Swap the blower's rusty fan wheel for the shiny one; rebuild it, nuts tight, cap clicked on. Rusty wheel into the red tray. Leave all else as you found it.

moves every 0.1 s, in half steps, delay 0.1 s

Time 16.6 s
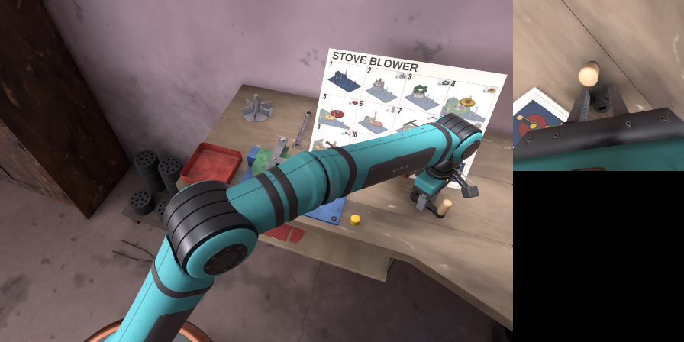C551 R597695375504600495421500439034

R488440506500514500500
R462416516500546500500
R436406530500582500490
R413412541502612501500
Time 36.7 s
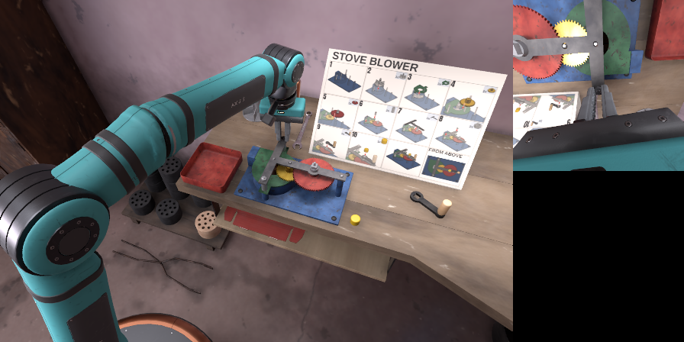C551 R507672419500600500400500501012

R500496496500348500500
R501496496500346500500
R502496496500346500500
R501496496498346499500
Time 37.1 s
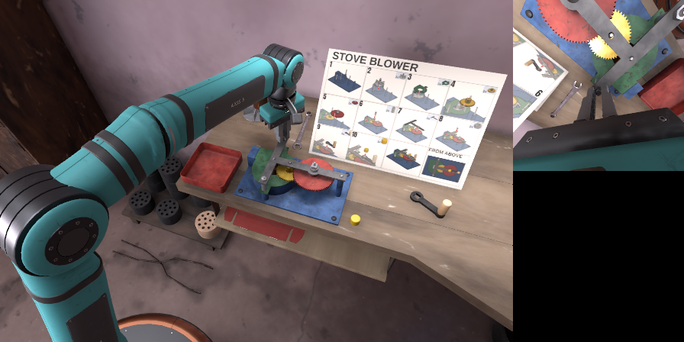C551 R507672419500600501430501428012

R501496496499348499500
R502496496499348498500
R503496497499348498500
R502496498500354498500
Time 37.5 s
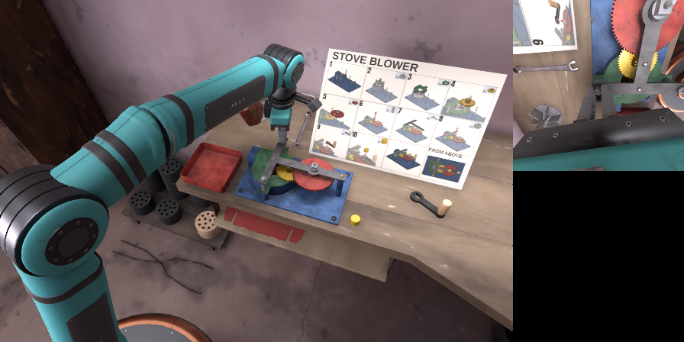C551 R506672419500600501504501400012

R502496498500364498500
R502496499498396500500
R503498499498436499510
R501498498498470499508
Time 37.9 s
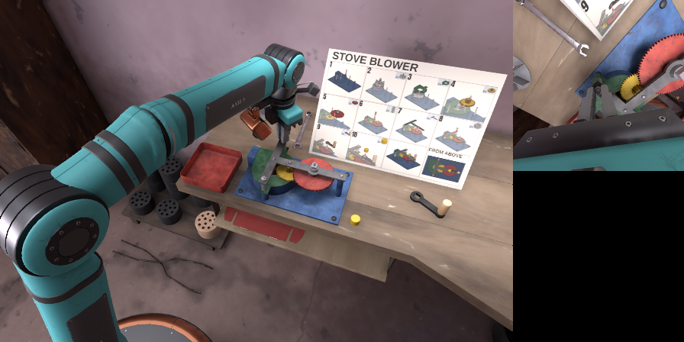C551 R507672419499600500561500421022

R501498498501492498500
R500496497501530498500
R500496497501576498500
R498498499500618500500
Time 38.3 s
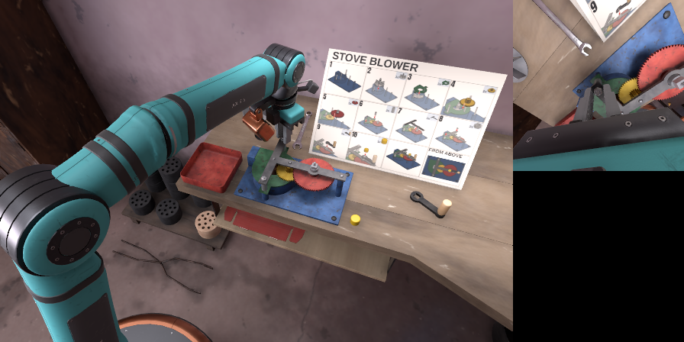C551 R507672419500600500559500419020

R498498499500640500500
R498498499500650500500
R498498498500652500500
R498498498500652500500
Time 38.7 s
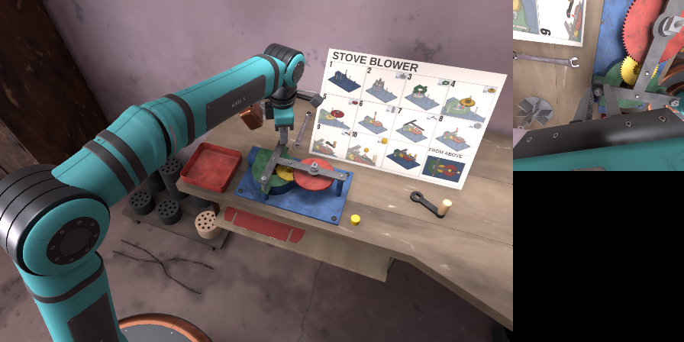C551 R507672419500600500491500400020

R500498498500652500500
R499496498500654500500
R499496498502654499500
R499496499501654499500
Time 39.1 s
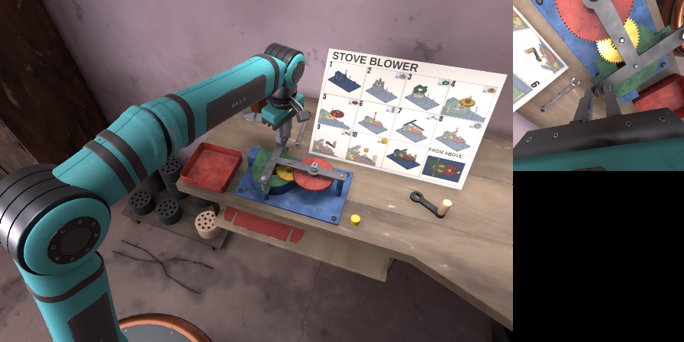C551 R507672419500600500416500446020

R498498499501652498500
R499498497500652500500
R498498498500652500500
R500498498500654500500
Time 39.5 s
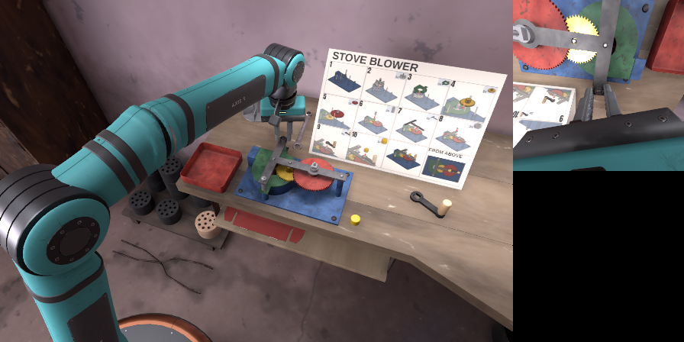C551 R507672419500600500403500524020

R500498498500654500500
R499498498500654500500
R499498498500652500500
R498496499500652500500
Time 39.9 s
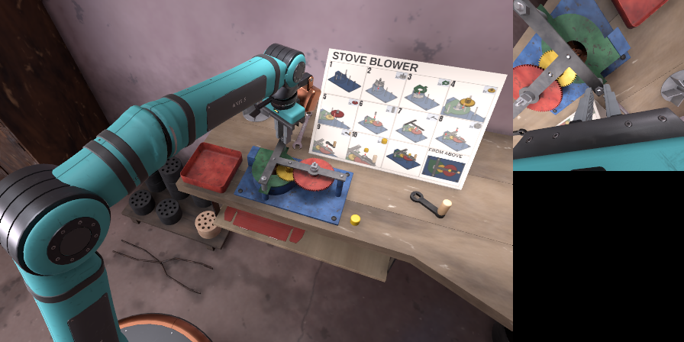C551 R507672419499600500442500582020

R498496499500652500500
R498496499500654500500
R498498500498654500500
R500498498498654498500
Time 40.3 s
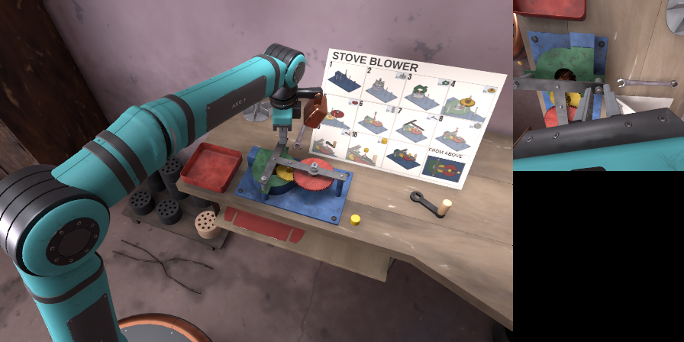C551 R507672419499600501529500596020

R499498498498652499500
R499498498500648500500
R499498498500638500500
R498498499500610500500
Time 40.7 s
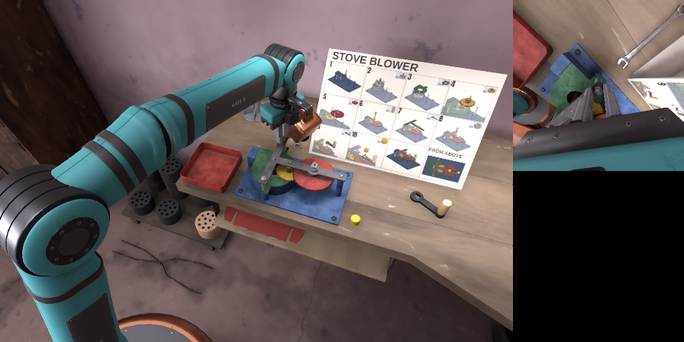C551 R507672419500600500589500546020

R500498500500570500500
R498498499500536500500
hold
hold
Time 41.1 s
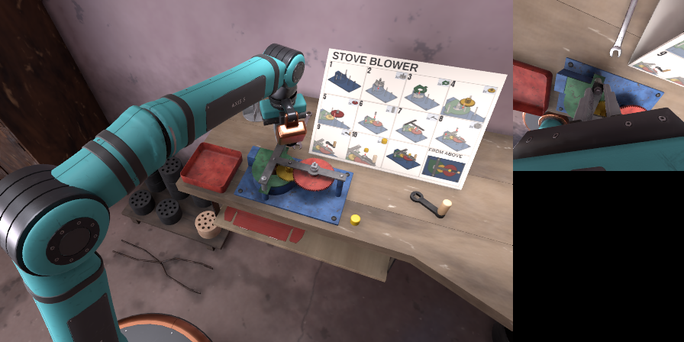C551 R507672419500600500598500518020

hold
hold
R500496498500500500480
hold
hold
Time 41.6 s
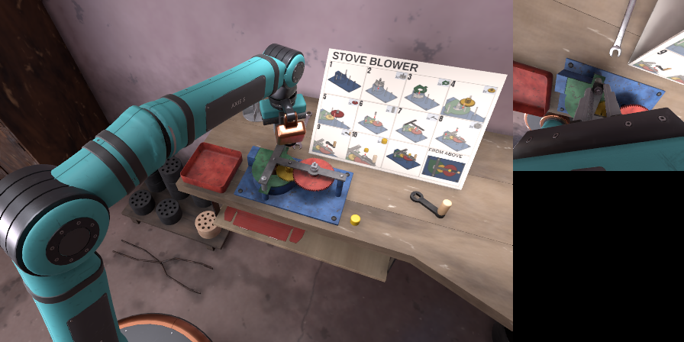C551 R507672419500600500599500517012

hold
R500496498500474500500
R500496498500432500500
R500496498500390500500
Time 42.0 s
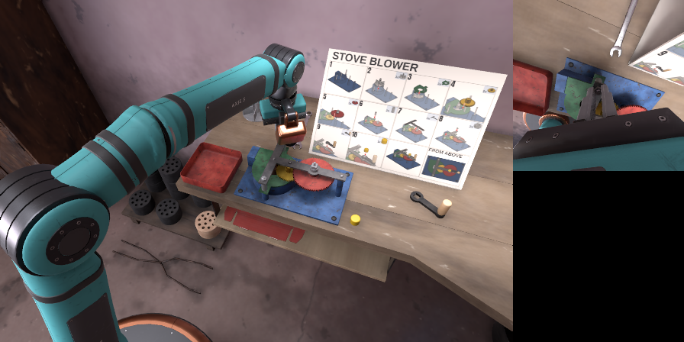C551 R507672419500600500596500527012

R501496498500364500500
R501496498501352498500
R500496497501348498500
R499496499501348499500
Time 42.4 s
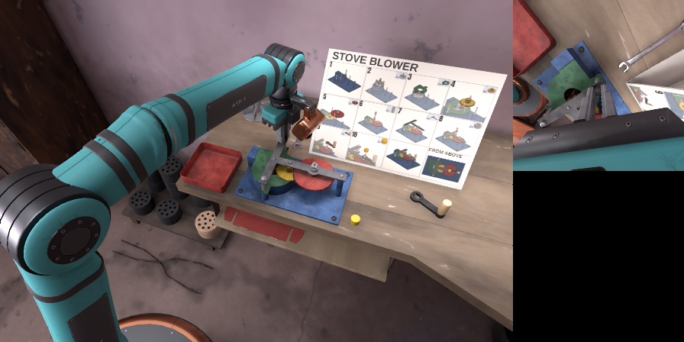C551 R507672419500600500553500585012

R499496498502348499500
R499496498502348499500
R500496498500346500500
R500496498500346500500
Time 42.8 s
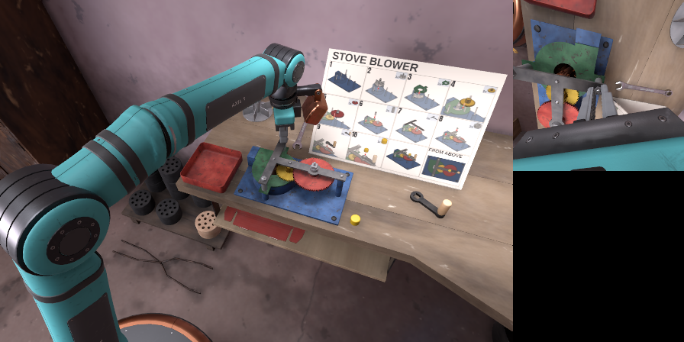C551 R507672419500600500475500597012

R499496498500346500500
R499496497500346500500
R500496497500348500500
R500496497500348500500
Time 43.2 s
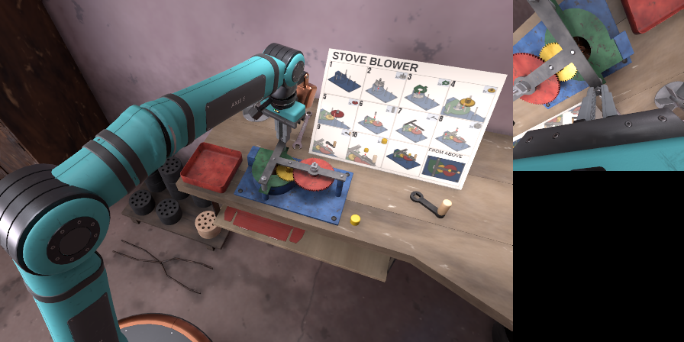C551 R507672419500600500412500548012

R500496496500348500500
R501496496500346500500
R500496496500346500500
R500496496500346500500
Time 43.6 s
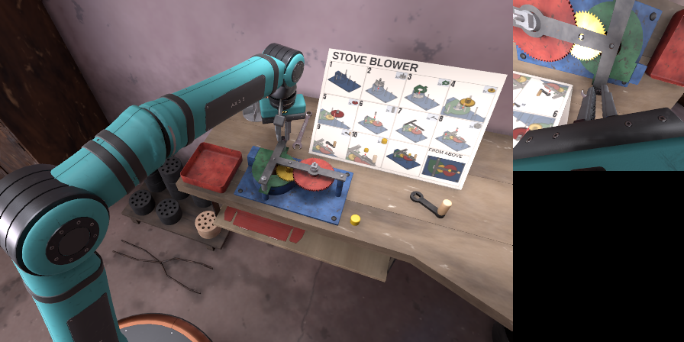C551 R507672419500600500405500470012

R501496496500348500500
R500496496500348500500
R501496496500348500500
R500496497499346498500
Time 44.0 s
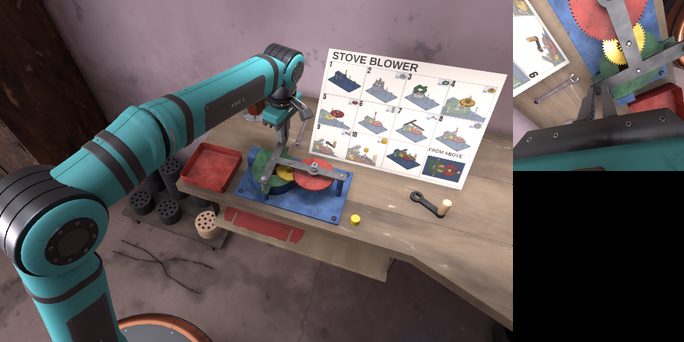C551 R507672419500600501456501410012

R501496497499346498500
R501496498500350498500
R502496498498360498500
R502496498498382498500
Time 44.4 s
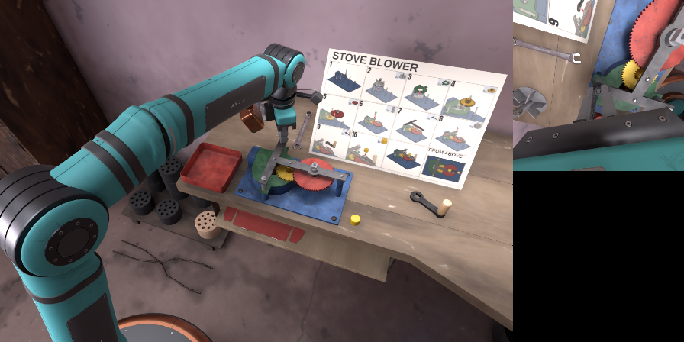C551 R507672419500600501534501406012

R501496498498420499500
R501496498500458500510
R501496498500484500508
hold
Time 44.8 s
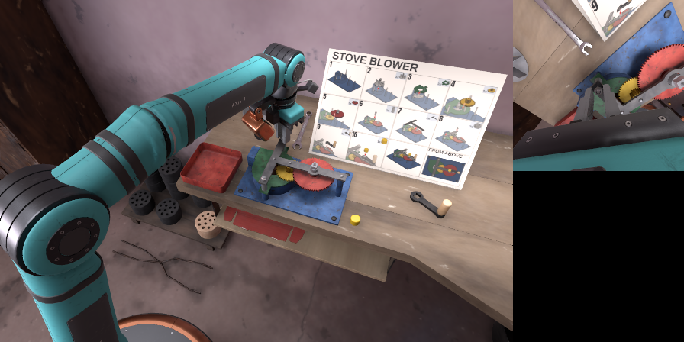C551 R507672419499600500564501423020

hold
R498498499500516497500
R498498499500558500500
R498498499500602500500
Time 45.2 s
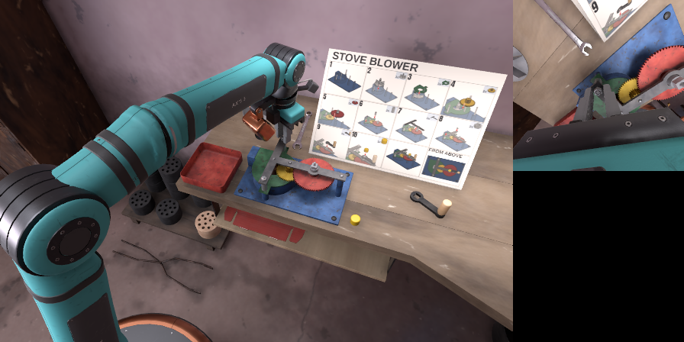C551 R507672419500600500561500421020

R500498497500634500500
R499498497500646500500
R499498498500650500500
R498498498500652500500
